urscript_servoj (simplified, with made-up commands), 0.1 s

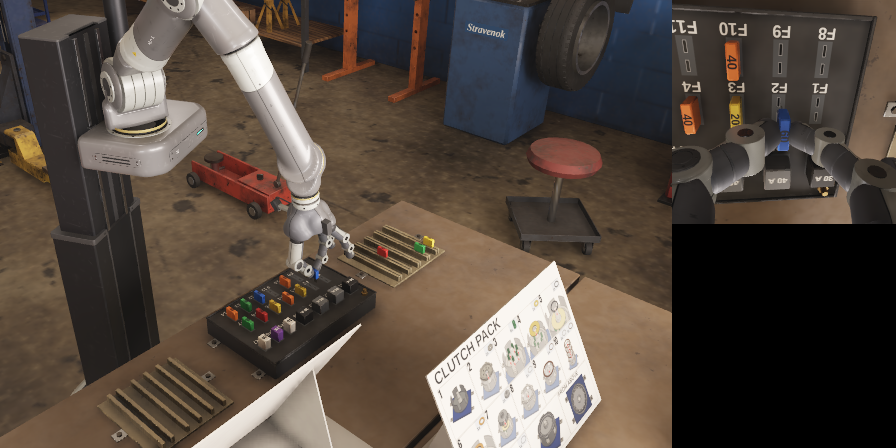R joints 37 42 25 120 -35 24 -62, 509 -91 98, 5 10 -99, 44 89 11, 2, tips 0 -14 175, 30 95 176, 0 11 178, -30 94 176. Torso joints 908. Base. Camera 878 -1318 983, -21 83 -52, 97 26 2
servoj([0.6446, 0.7413, 0.4279, 2.0994, -0.6027, 0.4257, -1.0748])
rq_move(252)
set_thumb([0.000, -0.014, 0.175])
set_index([0.030, 0.095, 0.176])
set_middle([0.000, 0.011, 0.178])
set_ring([-0.030, 0.094, 0.176])
set_torso([0.908])
set_base([0.000, 0.000, 0.0000])

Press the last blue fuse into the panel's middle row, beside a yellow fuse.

servoj([0.6253, 0.7622, 0.4050, 2.0932, -0.6101, 0.4037, -1.0566])
rq_move(255)
set_thumb([0.000, 0.012, 0.161])
set_index([0.030, 0.096, 0.176])
set_middle([0.000, -0.028, 0.152])
